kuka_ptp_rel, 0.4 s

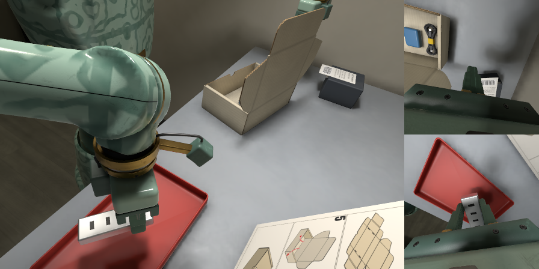R joints 90 81 -94 110 -127 97 -39, 408 -442 918, 0 -4 -100, 64 -77 3, 35. L joints 72 26 -42 75 111 -143 61, 595 235 979, 6 -3 -100, 43 90 0, 0. Torso joints 315. Base. Camera 531 -589 1263, -18 70 -69, 93 35 10

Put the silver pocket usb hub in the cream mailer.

R: PTP_REL {A1 7.25, A2 -5.01, A3 -4.79, A4 13.45, A5 -2.49, A6 1.56, A7 -16.12}
R: GRIP(30.5)
L: PTP_REL {A1 0.01, A2 -0.06, A3 0.04, A4 -0.11, A5 -0.06, A6 0.00, A7 -0.07}
L: GRIP(0.1)
